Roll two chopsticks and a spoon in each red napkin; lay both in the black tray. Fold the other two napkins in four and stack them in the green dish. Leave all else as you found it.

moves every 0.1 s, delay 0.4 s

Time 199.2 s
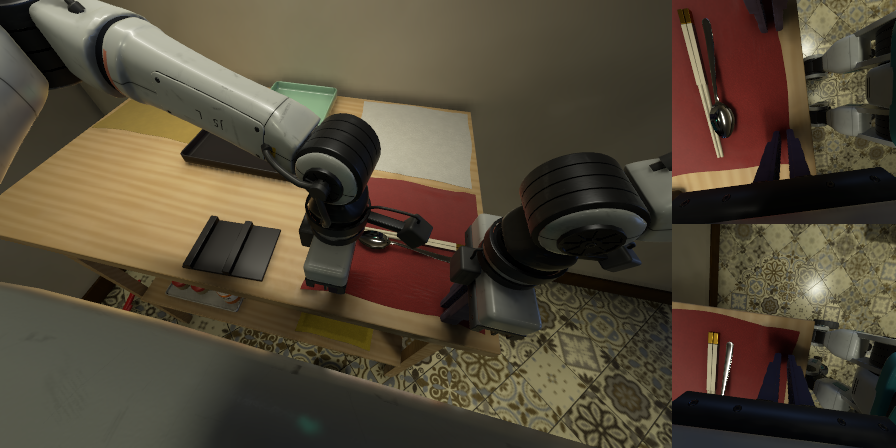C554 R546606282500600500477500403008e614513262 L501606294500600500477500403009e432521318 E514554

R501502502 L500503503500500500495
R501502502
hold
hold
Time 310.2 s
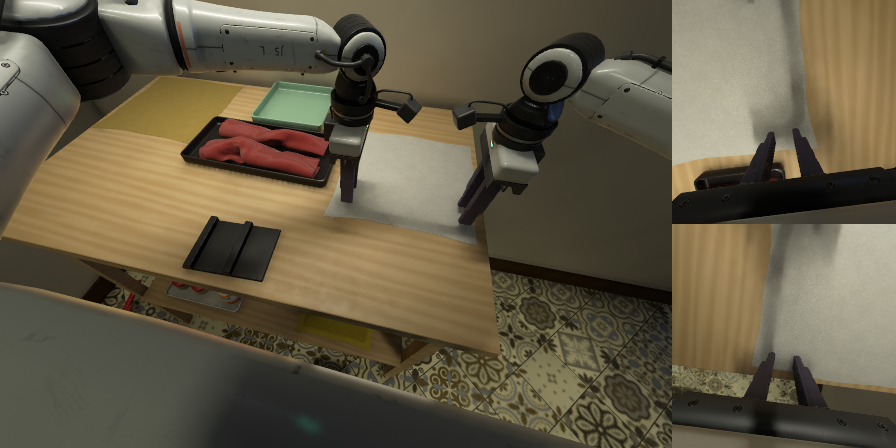C554 R565602332500600500523500597038e608540272 L508603346500600499477500403038e439525319 E514554

R506502522 L505502522
R506502521 L506502522
R506503520 L506503520
R505504517 L504505517
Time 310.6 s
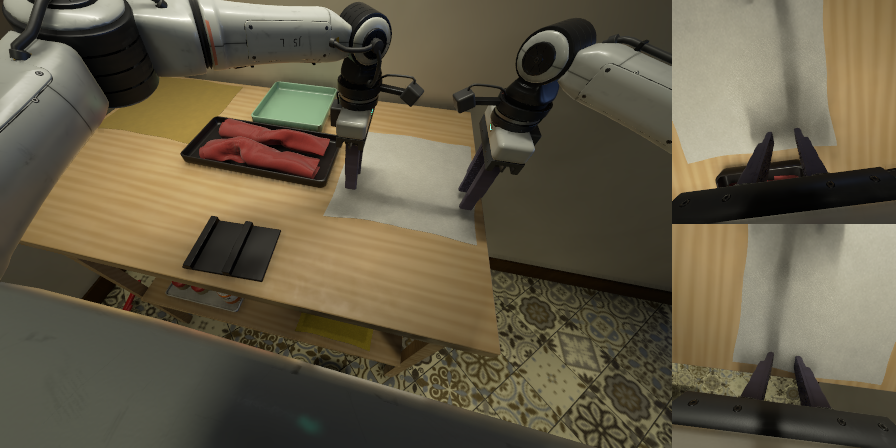C554 R568602341500600499523501597038e602540276 L510602356500600499477499403038e446527319 E514554

R503505510 L502506511
R501506504 L501506505
hold
R500502500
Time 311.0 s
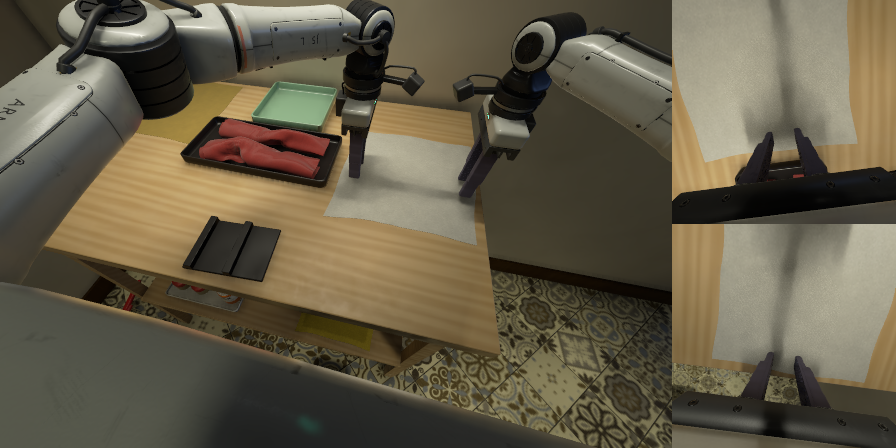C554 R570603349500600499523501597038e596539279 L512603364500600499477499403038e453529319 E514554

hold
hold
hold
L500499501501500500500
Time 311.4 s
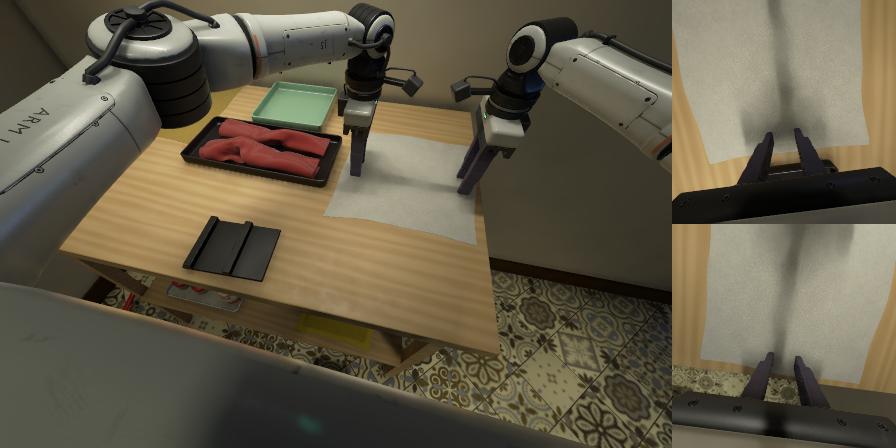C554 R571605352500600500523500597038e594540281 L513606367500600499477500403038e456531318 E514554

L500500501
R500501501 L500502500
hold
R500501500
hold
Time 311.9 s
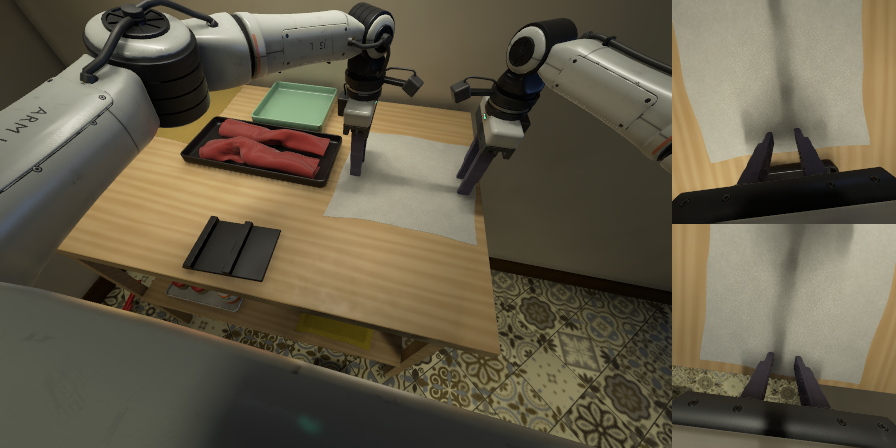C554 R571605352500600500523500597038e594540281 L513605367500600500477501403038e456531318 E514554

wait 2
R500502500 L500502500
R500503500 L500503500
R500504500 L500504500
R500504500 L500505500
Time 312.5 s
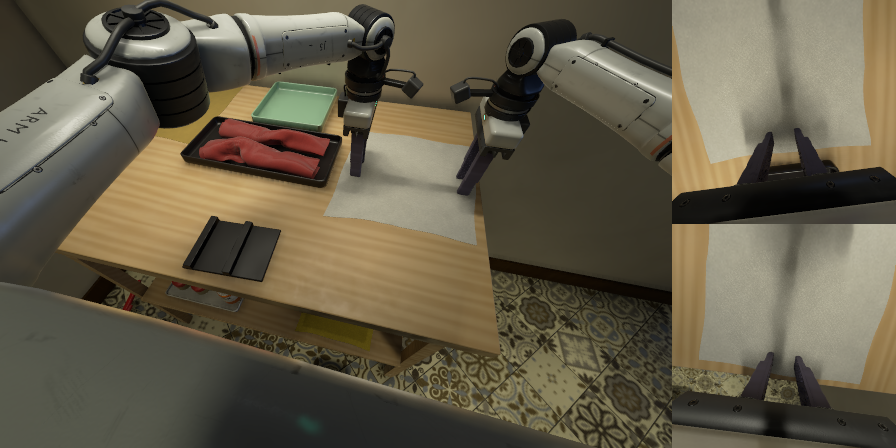C554 R571606352500600500523500597038e594540281 L513606367500600500477501403038e456531318 E514554

hold
hold
hold
hold
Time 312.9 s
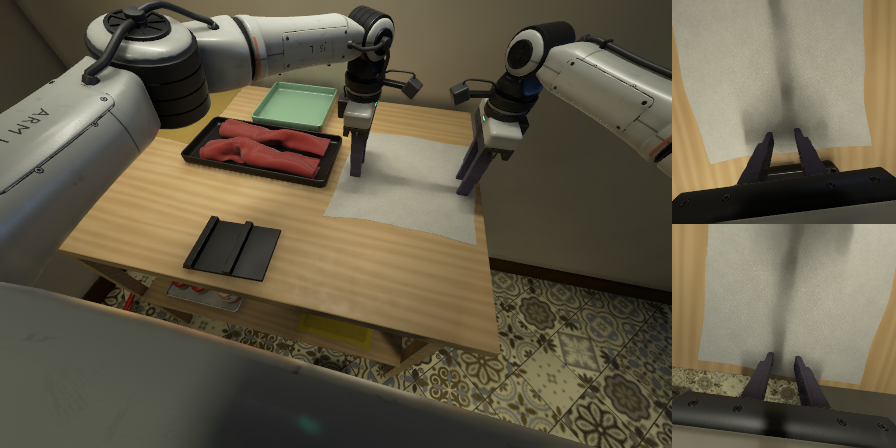C554 R571606353500600500523500597038e594541281 L513606367500600501477501403038e456531319 E514554

hold
R500504500500500501494 L500505500500500500493
hold
R500504500500500500494
L500505500500500500504
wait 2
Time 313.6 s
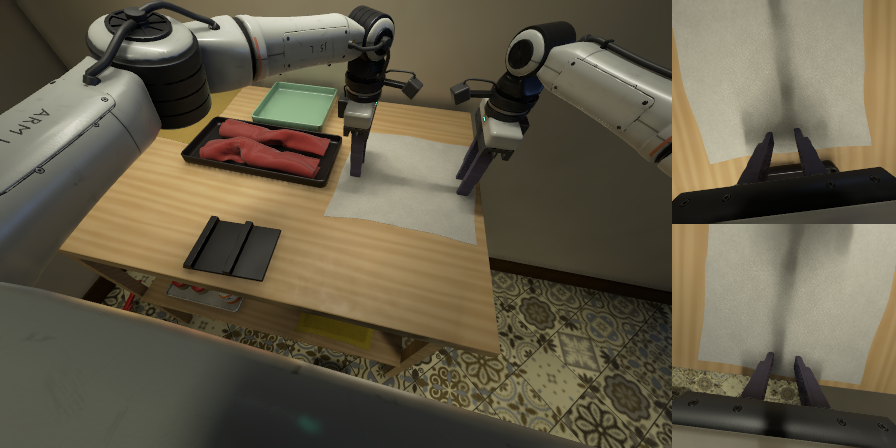C554 R571606353500600500523500597038e594541281 L513606367500600500477501403038e456531318 E514554

R500504501500500500495 L500505501500500500495
hold
hold
hold
hold
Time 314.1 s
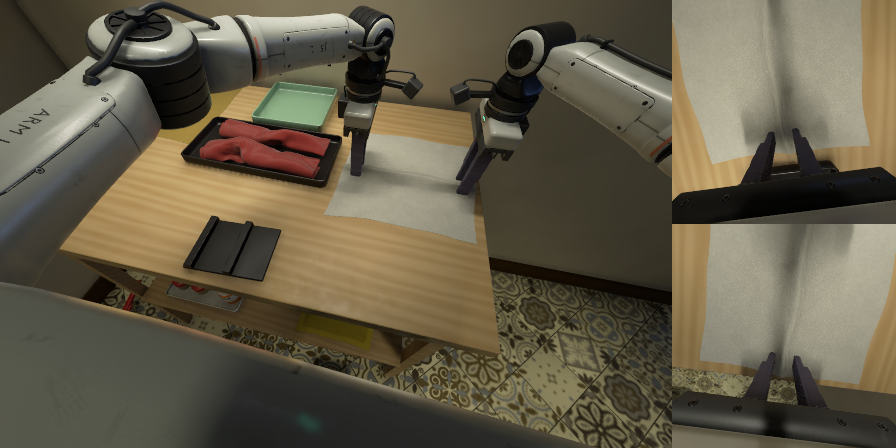C554 R571606352500600500523500597032e594541281 L513606367500600500477500403032e456531319 E514554

hold
R500504500500500501495 L500505501500500500495
hold
hold
hold
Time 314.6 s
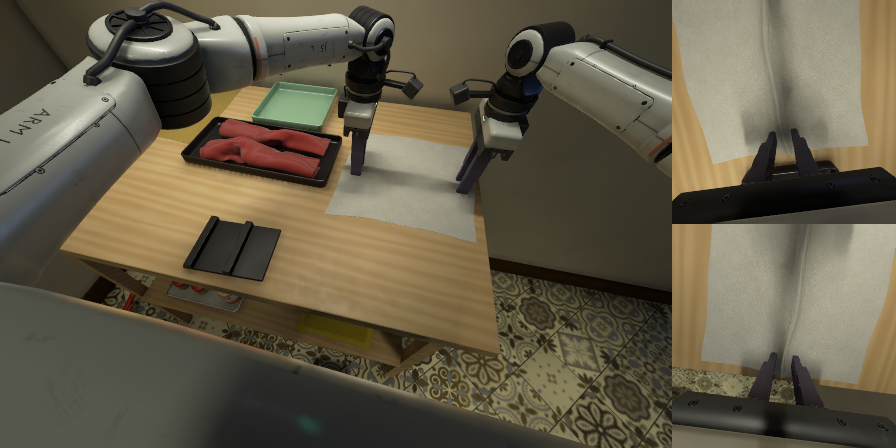C554 R571606353500600500523500597027e594541281 L513606367500600500477500403027e456531319 E514554

R501504500499500500495 L501505501500500500495
hold
hold
R501505500
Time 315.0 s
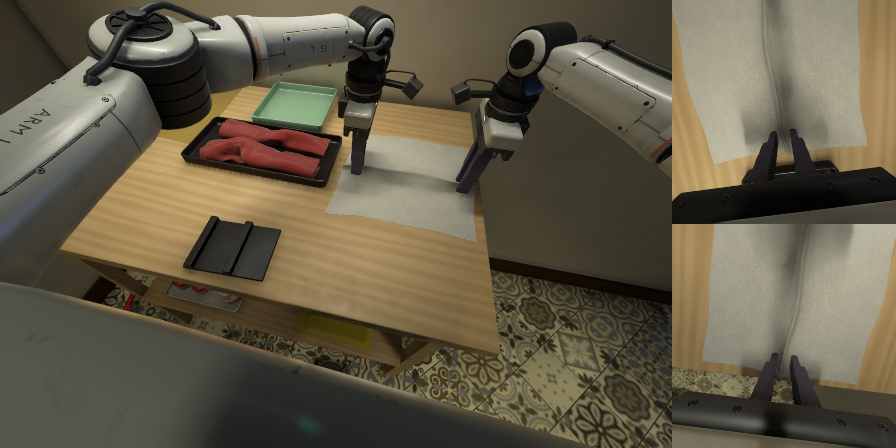C554 R571606352500600500523500597023e594541281 L513606367500600500477500403023e456531318 E514554

R501505500500500500495 L500505500500500500494
hold
R501504500
R500504500
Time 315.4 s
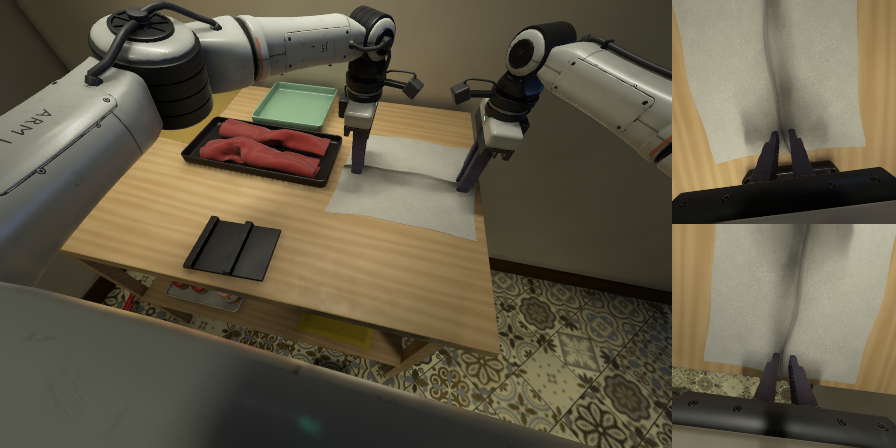C554 R571606352500600500523500597018e594541281 L513606367500600500477500403018e456531318 E514554

R500504501500500500496 L500505501500499500497
L500505501500499500505
L500505501500500500490
hold
R500504500499500500497 L499505500500500500505
